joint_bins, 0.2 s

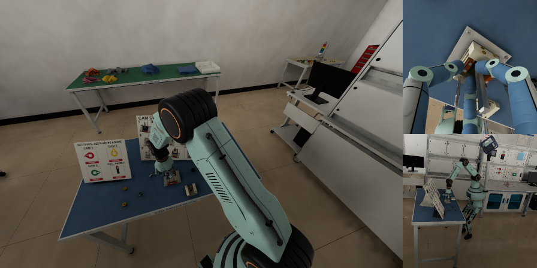R joints -11 38 100 -3 34 118, 491 96 61, 1 0 -100, -25 -97 0, 17, tips 0 -17 147, 14 9 146, -14 9 146. Torso joints 290. Base. Camera 41 164 748, 61 -41 -68, -56 -83 0

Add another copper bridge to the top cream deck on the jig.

128 126 128 128 130 128 49 128 126 128 130 129 128 126 129 129 128 128 128 128
